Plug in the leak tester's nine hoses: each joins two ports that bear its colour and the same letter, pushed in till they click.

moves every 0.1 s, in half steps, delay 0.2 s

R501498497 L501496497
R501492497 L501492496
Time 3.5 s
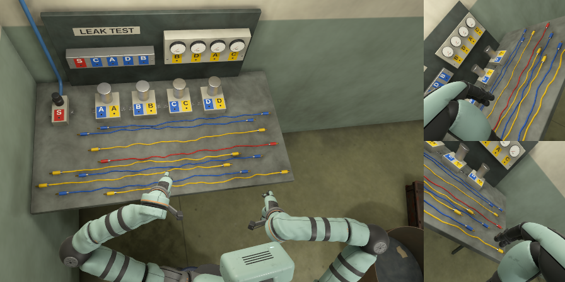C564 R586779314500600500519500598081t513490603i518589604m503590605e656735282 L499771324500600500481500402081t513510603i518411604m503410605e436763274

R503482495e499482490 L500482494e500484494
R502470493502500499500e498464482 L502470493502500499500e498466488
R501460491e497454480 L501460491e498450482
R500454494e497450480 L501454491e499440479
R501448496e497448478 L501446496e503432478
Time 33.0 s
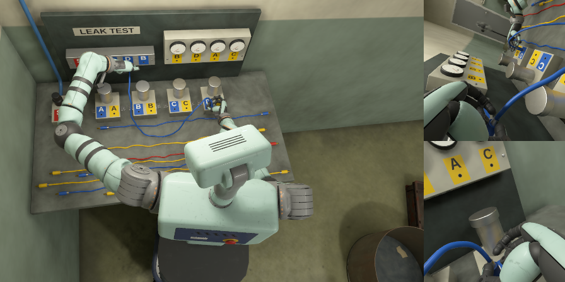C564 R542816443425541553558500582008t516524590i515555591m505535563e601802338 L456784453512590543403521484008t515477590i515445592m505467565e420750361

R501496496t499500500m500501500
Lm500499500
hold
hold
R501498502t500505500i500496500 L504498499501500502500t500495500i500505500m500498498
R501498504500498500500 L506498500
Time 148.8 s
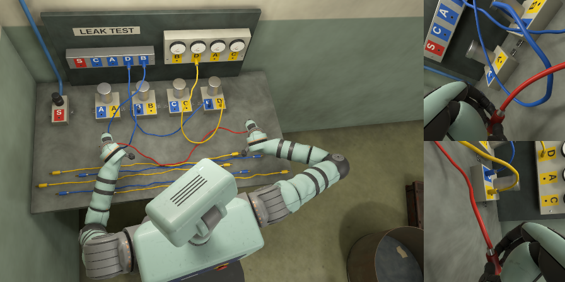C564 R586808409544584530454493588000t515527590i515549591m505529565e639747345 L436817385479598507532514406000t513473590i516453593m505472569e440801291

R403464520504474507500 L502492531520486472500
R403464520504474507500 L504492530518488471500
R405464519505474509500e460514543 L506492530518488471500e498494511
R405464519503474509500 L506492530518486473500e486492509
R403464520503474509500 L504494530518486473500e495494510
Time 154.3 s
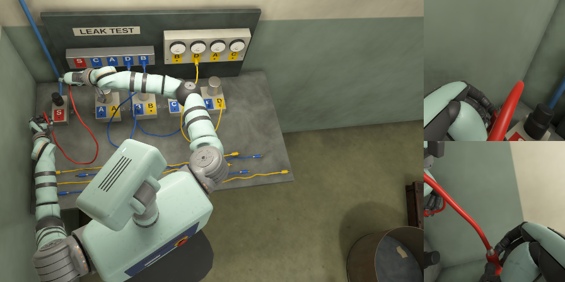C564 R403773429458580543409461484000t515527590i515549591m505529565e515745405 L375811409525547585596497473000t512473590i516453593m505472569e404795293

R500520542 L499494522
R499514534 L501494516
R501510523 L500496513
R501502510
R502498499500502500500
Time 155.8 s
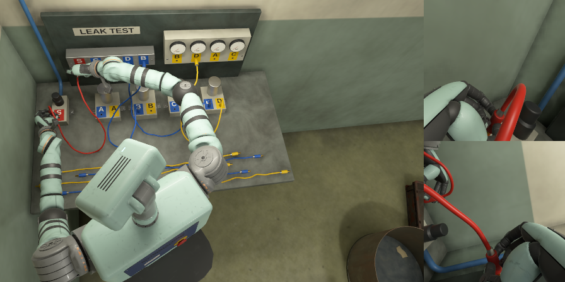C564 R406782445458581542409462483000t515527590i515549591m505529565e513745405 L379814417525542587597494475000t512473590i516453593m505472569e408793300

R498496511500500500500 L501516497
R496496508 L499512496
L499504498
hold
hold
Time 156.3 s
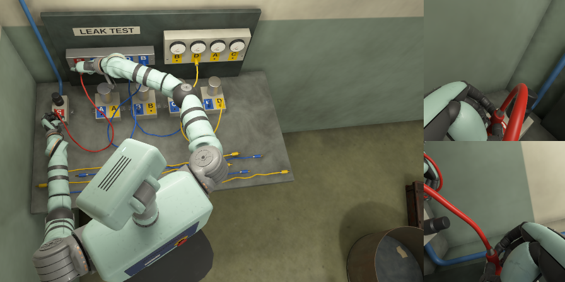C564 R407783449458581541409462482000t515527590i515549591m505529565e512748404 L383819417526539588596493474000t512473590i516453593m505472569e412794301

hold
hold
hold
hold
R501498504498504501500 L499502498501498496500
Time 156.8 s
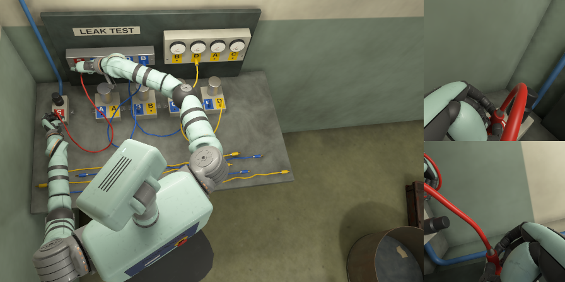C564 R408783449458581541409462482000t515527590i515549591m505529565e512748404 L383819417526539588596493474000t512473590i516453593m505472569e412794301

R498498507499506503500 L499504498500496494500
R498498513502502499500 L498510501501498497500
R499502517503496497500 L497514505501502504500
R501504515501494497500 L499512503500502506500
hold
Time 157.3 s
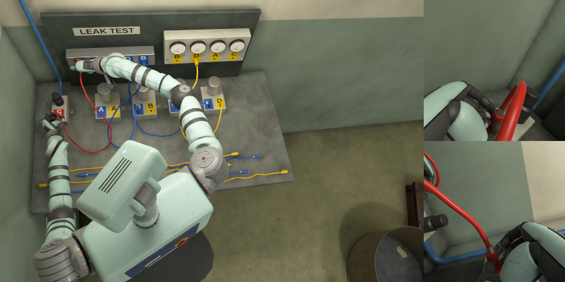C564 R407783451459581542409462483000t516527589i515549591m505529565e509749403 L382820417526537589596492475000t513473590i516453593m505472569e413794303

hold
hold
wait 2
R502496499494498500500t499507497i501492496m500499502 L502500499500502500500t503483491i504518488
R504494492487496498500t500503499i501497499m500500501 L501494497501502502500t501494498i501507497
R504496486489498499500t500499500i500501500m500500499 L501484496501502504500t500501500i501500500
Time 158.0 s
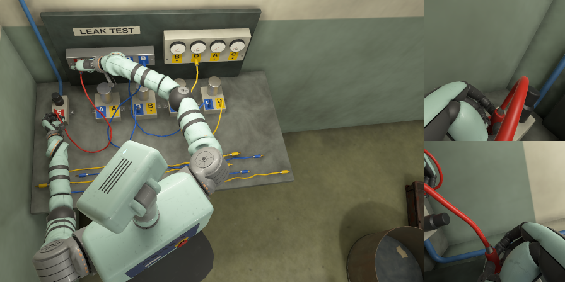C564 R407783451458581541409463481000t516527589i515549591m505529565e508749403 L382820417526538589596494474000t514473590i516453593m505472569e413794302

R505496477496502501500t501499500m500501499 L503476495500502506500t500501500i500499500
R506494468498504501500t501498500i500502500 L504468494499502509500t501502499i500499499
R507492466498504501500t501498500e520484508 L504470492499504509500t501502499i500499499
R507494477t500498499i500502499e510488505 L502482493t500505500i499493499m500497498
R503498490t499499500i499503500m500502499e500498500 Lt500503500i499494499m500495497
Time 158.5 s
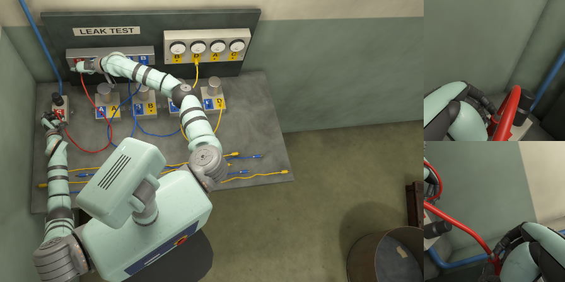C564 R408784446459584536409462484003t516525590i515551592m505529565e513747405 L383816417526540588596499472002t513475590i515451593m505472569e411795300

Rm500504500e496502499 Lt501500500m500494496
R499498498t499500501m500504500 Lt501498500m500496499
Rt499500501i500501500m500504500 L499496498m500497499
Rt499502501i500497500m500504498 Lt500498501i500503500m500497498
Rt499505500i500495500 L500494494t500495500i500505500
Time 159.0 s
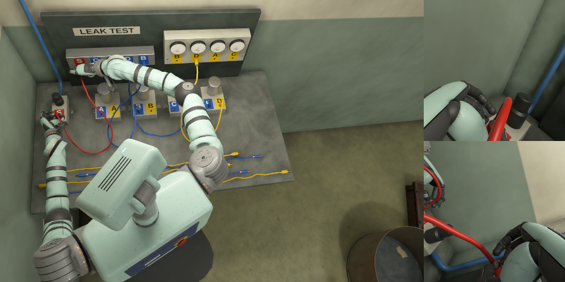C564 R408784445459584535409461485008t515524590i515554592m505533564e514746405 L382815417526540588596500471010t514477590i515445592m505466565e410795299

R501496496499500503500i501495500 L497494492499498503500i500505500
Ri501495500 Li501506500e492494501
Rt500502500i500495500 L499498498500500500500i501506500
Rt500497500i500495500 Lt500503500i501506500
Ri500495500 Li501506499
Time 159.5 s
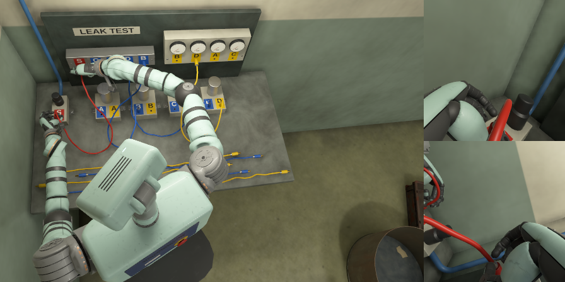C564 R408783445458584535409460485003t514528590i515550592m505537562e514746405 L382815416525541588596501472004t514473590i515450592m505464563e410795299

Rt500501500i500498499 Lt500499499i500502498m500500499
Rt501507497i501494496m500500498 Lt501492497i501505496m500500498
Rt501512495i502491493m500500497 Lt502487495i502509494m500500497
Rt501510496i502492495
Rm500500497 Lt501488495i502510494m500500497
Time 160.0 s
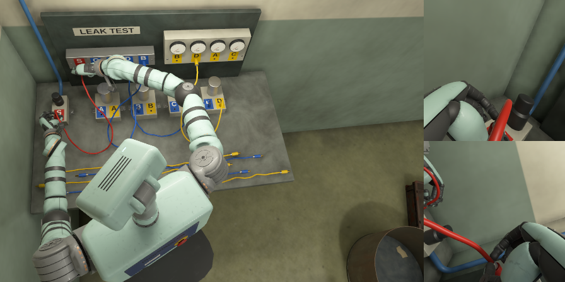C564 R408784445458584535409460485001t515528590i516545591m505537562e514746405 L382815416526541588596500472001t514473590i516456591m505463562e409794299

Rt501506498i501495498 Lt501487494i502511493
R501494496m500500497 Lm500500497
Ri501494497 Lt501487493i502512492
Rm500500497 Lt501489495i501510494m500500497
Lt501493497i501507496
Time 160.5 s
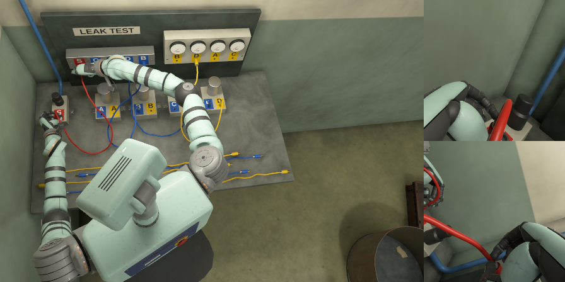C564 R408783445458584535409460485000t515529590i516545592m505537557e514746405 L382815416526541588596500472000t515472590i516456592m505463558e409794299

Lm500500498
Rm500501498 Lm500500498
Lm500499498
R501494496
R499492498 L500498500
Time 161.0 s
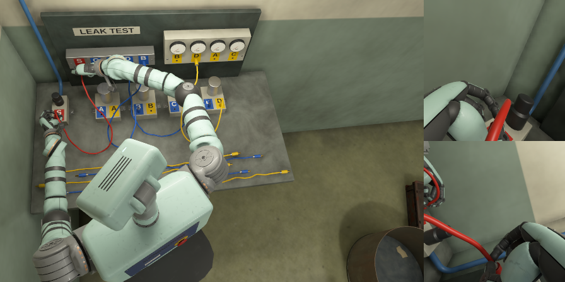C564 R408783445458584535409460485000t515529590i516545592m505537554e514746405 L382815416526541588596500472000t515472590i519457592m505463554e409794299

R498490501 L501500502
R499492509 L499508504
R498500518t501508497i502493496 L496516508t501491497i499507496
R498506526t500509496i502491495 L495524510t501490496i499508495
R498510532t500511495i501490494 L495530510t501489495i500510494
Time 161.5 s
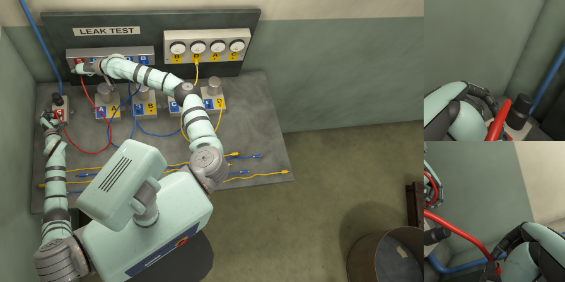C564 R408782445458584535409460485000t516529590i516545592m505538553e512747404 L382815417526540588596500472000t515472590i519457591m505462553e409793301

R496512537t499512494i500489493 L495534510t500488494i503512492
R498512543t499513494i502488493 L496538512t499487494i503513492
R498512537i502487492 L496538512t499486494i503513492
R500512536499502498500i502488493
R500506525 L496522506
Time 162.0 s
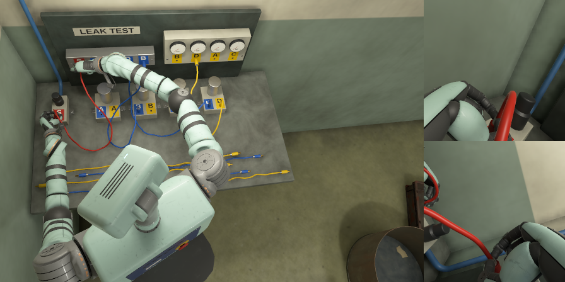C564 R407783447457583535410460484000t517529589i516544591m505538553e506750402 L381817418526539588596501472000t518472589i516456591m505462553e411791305

R502500512 L498512501
R503496503 L501502497
R503494497 L503496495
R503494495 L503496497
L503496497
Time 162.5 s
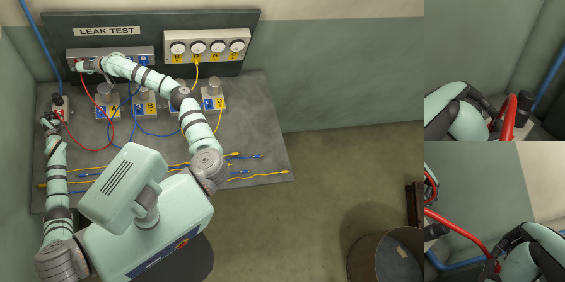C564 R407783447458584535409461485000t517529590i516545591m505538553e510748403 L382818417525541588596501472000t517472590i516457592m505462553e410793302

R503494497
hold
Rt500513493 Li503513490
Rt499509495i501492494m500500501 L501496497t499491495i502508493m500500502
R503494495t498500499i499503498m500499506 L501494496t498500500i500496498m500502504
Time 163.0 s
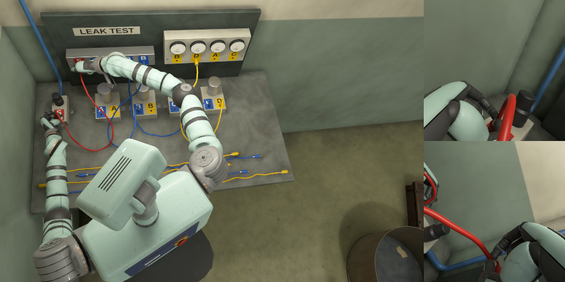C564 R408783447458584535409461485000t516529590i516545592m505538553e512747404 L382817417526541588596500472000t517471590i516456592m505462553e410794301

R503490490t498492500i498512499m500500507 L499488484t498507501i499487499m500501508
R506486487t498491501i495514500m500500505 L497478467t498509502i498486500m500500504
R509480484t498491501m500500505 L504464448t498508501m500500505
R513476481t499496500i498504500e518478509 L512450437t499504500i499496500m500500503
R514474474t500499500i499501500e520470510 L524442428t500501499e484520434
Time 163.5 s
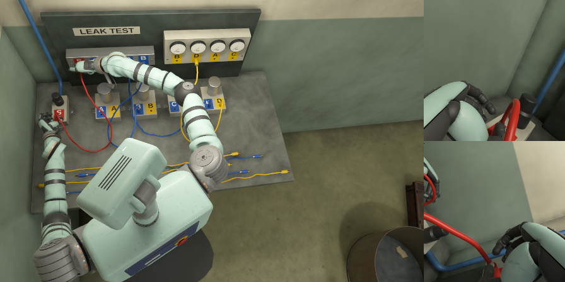C564 R408781446458584535409461485012t515522590i515556591m505537560e513746405 L382814413525541588596500472012t515478591i514443592m505463559e409796297

R515474470e524470509 L533440423e490518432
R514478466e523472507 L541438423e506520437
R514482461 L547438427e518518447
R511486465 L553440450e518512473
R509488470 L556446479e515504501
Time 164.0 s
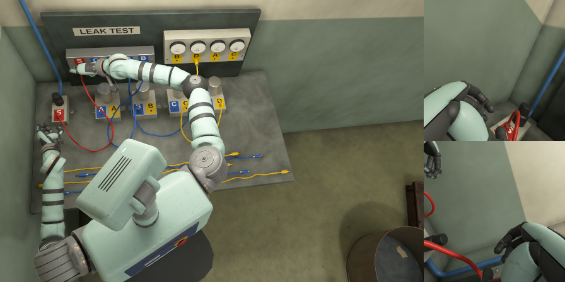C564 R412775439458584535409461485015t514520591i514559591m505537563e520738408 L390799393525541588596500472015t514480590i514441591m505464562e408802278

R507492478 L546464505e503498520
R506492485 L530482521e488492527
R503494490 L515492518e487492519
hold
hold
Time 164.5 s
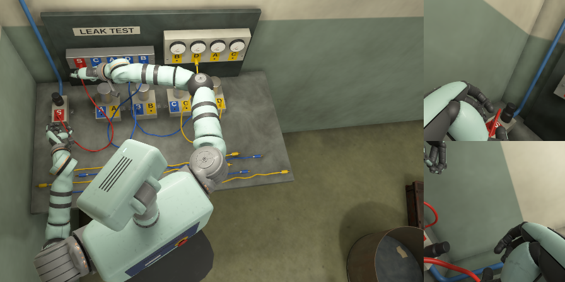C564 R414773433458584535409461485015t514520591i514559591m505537563e524735408 L401790391525541588596500472015t514480590i514441591m505464562e410803278

hold
hold
B498496494
B493488482
B488479469
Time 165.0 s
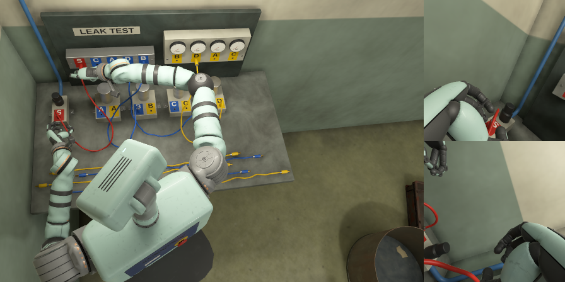C564 R415773433459584535409461486015t514520591i514559591m505537563e526735408 L402790392526541587596500471015t514480590i514441591m505464562e411803279

B483470457
B478463446
B473457438
B471453431
B469451427
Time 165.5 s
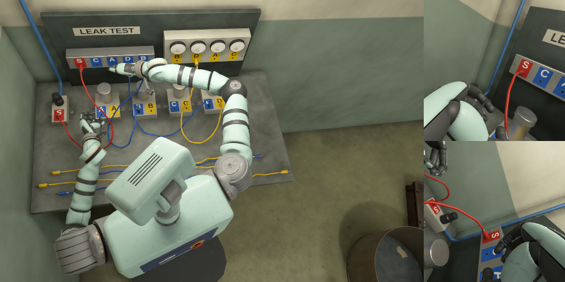C564 R462773445465584542408461502015t514520591i514559591m505537563e567735400 L441790406541541581589500455015t514480590i514441591m505464562e430803293

B468451426
B469451427
B471454431
R497498497 B474458438
B478464446
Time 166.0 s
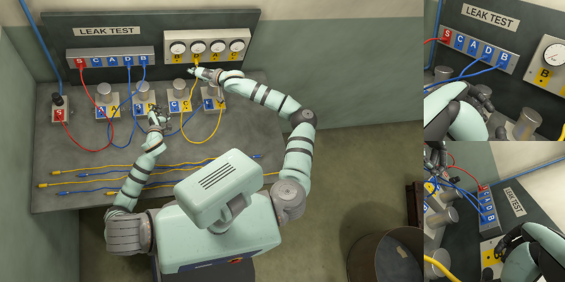C564 R537773445478584550412461527015t514520591i514559591m505537563e624735374 L507789413562541567574500432015t514480590i514441591m505464562e464803308

B483470457
B487478469
B493488482
hold
hold
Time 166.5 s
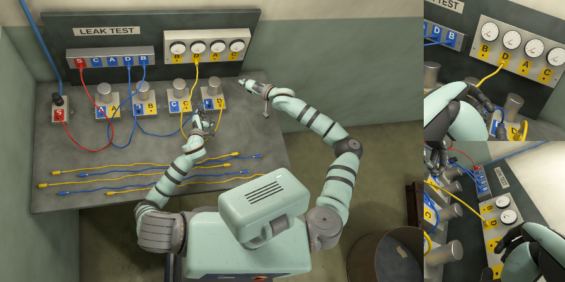C564 R575773437485584553417461539015t514520591i514559591m505537563e649735356 L541789410571541558563500422015t514480590i514441591m505464562e482802312

hold
hold
hold
hold
hold
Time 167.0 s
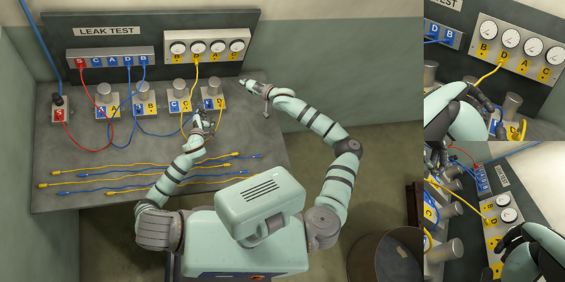C564 R574773437486584552417461540015t514520591i514559591m505537563e652735354 L540790410571541557563500422015t514480590i514441591m505464562e483803312

hold
hold
hold
R499500492499502498500 L483500493497502505500
R499506485499506498500 L465502484495502510500
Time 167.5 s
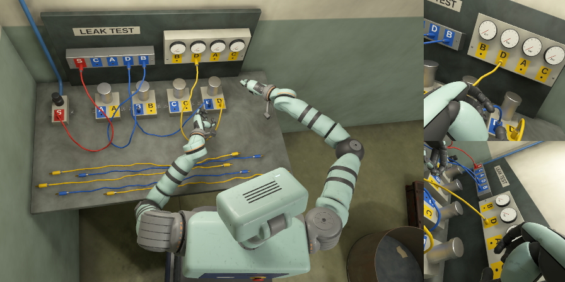C564 R575773437486584552417461540015t514520591i514559591m505537563e652735354 L540790410571541557563500422015t514480590i514441591m505464562e483803312

R498510482499508496500 L444506479493504517500
R495514479498510494500 L428508474491506522500e430484488
R494518477498512494500 L414510470489506525500e416476484
R495522474497516492500 L404514467488506527500e411470480
R498526469497518492500 L402514466487506530500e412464477
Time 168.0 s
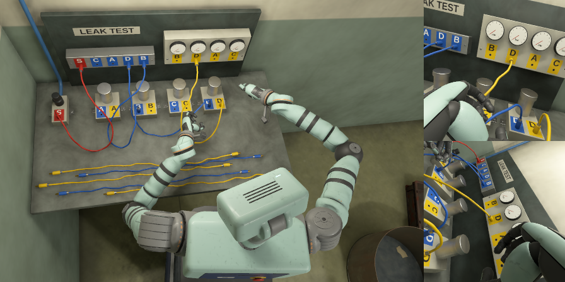C564 R575777433493585552419465547015t514520591i514559591m505537563e653741352 L524793404565557551559505420015t514480590i514441591m505464562e468799308

R497528465497520491500 L402512468487506530500e415458474
R499528465497520491500 L404514467487508530500e418452471
R499528465497520491500 L406514466487508530500e422446469
R497530465497520491500 L406514466487506530500e428442467
R497530465497520491500 L404514467487506530500
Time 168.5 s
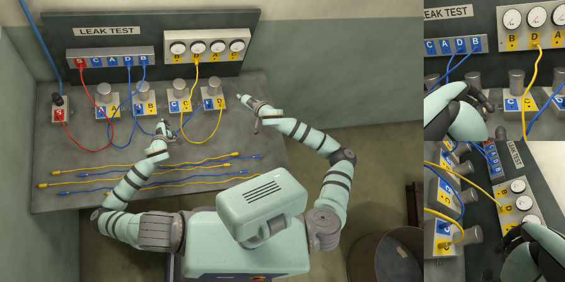C564 R574786424510587549426473562015t514520591i514559591m505537563e651750351 L497798395549578539551510415015t514480590i514441591m505464562e445787300

R497530465497520491500 L404514467487506530500
R499530466497520491500 L406516466486506528500
R499530466497520491500 L406516466487506530500
R499530466497520491500 L406514466487506530500
R499528466497520491500e475524500 L407514468485506530500
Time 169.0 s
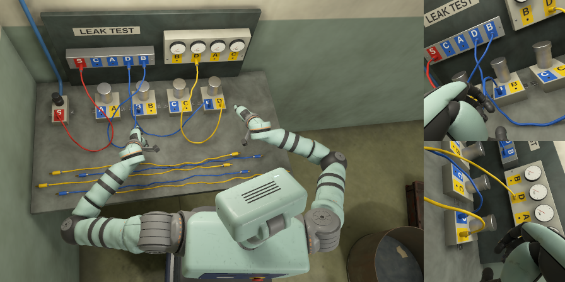C564 R574794416525587544437480575015t514520591i514559591m505537563e648757351 L472803386530592527544512411015t514480590i514441591m505464562e431773291

R499528466495520491500 L407516468485506530500
R497530467495520491500 L406516466487508530500
R499530465497520491500 L408516466487508530500
R499528465497518491500 L408516466487506530500
R499530466497518491500 L408516466487506530500e489450487
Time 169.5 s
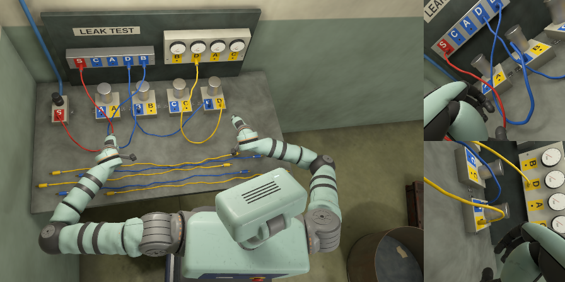C564 R574803406541585534452489587015t514520591i514559591m505537563e639767349 L442809376501599512533511406015t514480590i514441591m505464562e422753281

R499530466497520491500 L408516466488506532500e492456488
R499530466497520491500 L408516466487506530500
R500530468497520491500 L408516466487506530500
R500530468497520491500 L406518466488506532500
R500526470497518492500 L406518466487506530500
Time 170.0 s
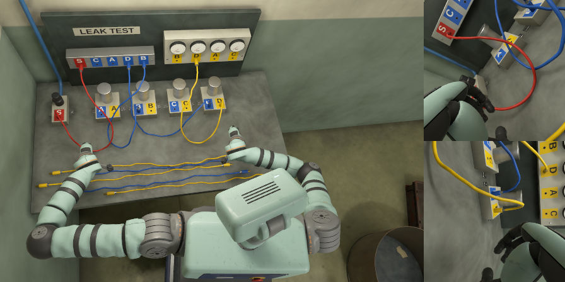C564 R574812397553582522468495595015t514520591i514559591m505537563e630778345 L415815367474597501524507403015t514480590i514441591m505464562e420742278

R499522473497516492500e471526482 L411516467487506530500
R501520477498514494500 L418514469488506527500
R502516482498510494500 L429514471491504524500
R502510487499508496500 L446508478494504519500
R501506489499506498500 L466504486496502512500
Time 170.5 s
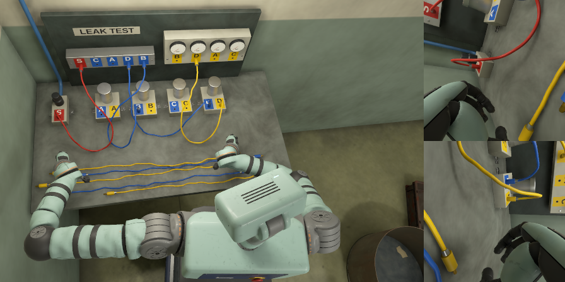C564 R574819390561578512482499598015t514520591i514559591m505537563e623785340 L390820358450586492518501402015t514480590i514441591m505464562e420741277

R502502493 L485500492
L497498497499500503500
hold
hold
hold
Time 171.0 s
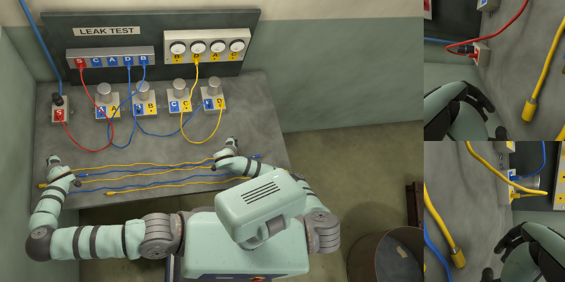C564 R574820389562578510484500599015t514520591i514559591m505537563e621787338 L385821356445583491516500401015t514480590i514441591m505464562e420742277

hold
R504498499 L506494498
hold
R504498499
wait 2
R503508497500496500500 L506508498500498500500
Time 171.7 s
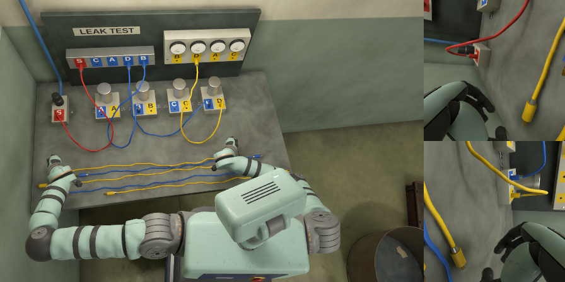C564 R574820389562578510484500599015t514520591i514559591m505537563e622786338 L385821356445583491516500401015t514480590i514441591m505464562e420742276

R503522495500492500500 L510520499
R503532495500490500500 L512530498501496502500
R503538495498488501500 L510536499501496502500
R503536497e510490509 L508536499
R503530497500496500500 L506528498
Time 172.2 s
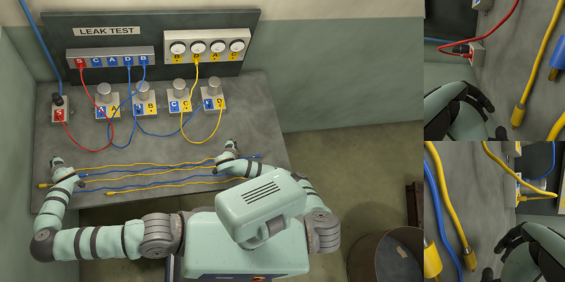C564 R574826388562577514478500598015t514520591i514559591m505537563e624786339 L387826356445583490519500402015t514480590i514441591m505464562e421748276

R501524497 L503522497
R502516499 L501516497
R501508497
L504500499
hold
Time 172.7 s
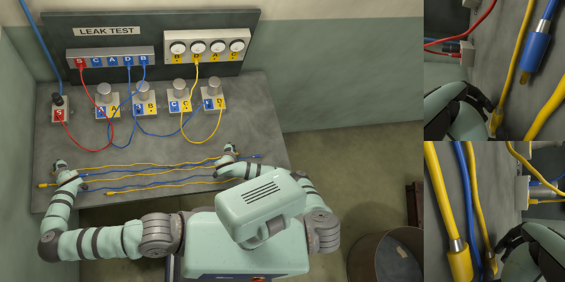C564 R574833388562577516475500597015t513520590i514559591m505537563e624785340 L387834356445583489519500402015t514480590i514441591m505464562e423756277

hold
R505502496501500502500t502500501i500499500 L500496500500498500500t500499500i500501500
R504504494t502504501i500495500 L498494501t500495500i500505500
hold
R505504496i501495500 L502496499i500505500
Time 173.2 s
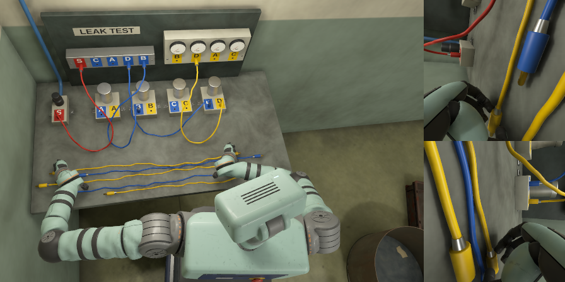C564 R574834388561578515475500597013t512522590i514558591m505537563e625785340 L387834357445583489520500402014t514479590i514442591m505464562e424757277

Ri501495500 Li500505500
Rt503502501i501495500 Lt500499500i500505500
Rt503502501i500495500 Lt500498500i500505500
Rt502498501i500495500 Lt500502500i500501500
Rt503500501i500499500 Lt501493496i502507495m500500499
